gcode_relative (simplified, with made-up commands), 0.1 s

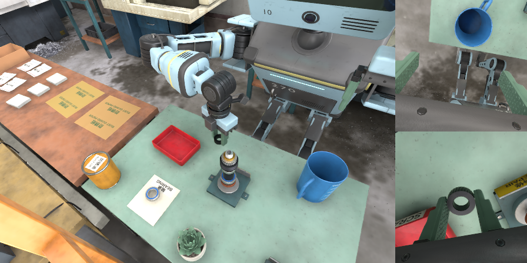R 445 -136 79, 0 0 -100, 25 97 0, 35. L 384 199 306, 0 0 -100, 0 -100 0, 110. Base. Camera 823 114 625, -49 -45 -74, -59 80 -9

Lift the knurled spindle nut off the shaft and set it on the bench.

T1 G91 G1 X-2.5 Y-2.1 Z-13.2 A0.0 B0.0 C-2.4 S25.5
